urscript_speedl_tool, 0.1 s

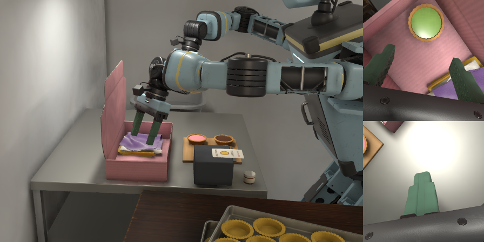R 6 407 1519, -26 91 -33, -80 -1 60, 0. L -104 478 1144, -29 93 -23, -62 0 79, 75. Base. Camera 580, 1 35 94, 100 -3 0

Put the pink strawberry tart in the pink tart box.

speedl(in_tool([0.000, 0.000, 0.000, 0.00, 0.00, 0.00]), a=5) # right
rq_move(255) # right
speedl(in_tool([-0.098, 0.010, -0.057, -0.02, 0.00, 0.03]), a=5) # left
rq_move(78) # left
set_base([0.000, 0.000, 0.00])
